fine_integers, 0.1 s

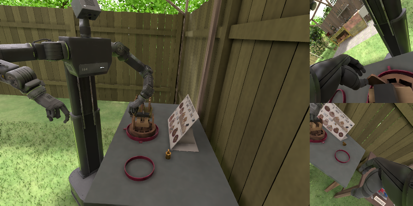R 433 -330 369, 0 1 -100, 76 65 1, 50, tips 13 8 105, 20 70 105, 5 71 105, -8 33 55, -17 32 50. L 307 177 178, -1 -2 -100, 35 94 -2, 15, tips 12 -26 104, 20 -53 105, 5 -53 105, -9 -35 51, -18 -34 46. Base. Camera 1120 -489 715, -62 68 -39, 72 69 5
43318,-33009,36946,13179,28502,108,4983,1251,805,10470,1988,7038,10518,498,7058,10538,-809,3346,5530,-1748,3238,4983,30664,17652,17834,-5601,-30795,321,1452,1233,-2576,10445,1970,-5307,10495,476,-5269,10521,-871,-3465,5098,-1835,-3363,4560,0,0,0

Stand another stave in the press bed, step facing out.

43331,-33018,36939,13179,28499,96,4961,1246,833,10470,1985,7055,10518,494,7044,10537,-812,3349,5546,-1806,3243,4920,29132,19769,20996,-6268,-30650,311,2036,1236,-2277,10444,1970,-5607,10495,475,-5633,10533,-871,-3465,5398,-1736,-3185,4782,7,7,1
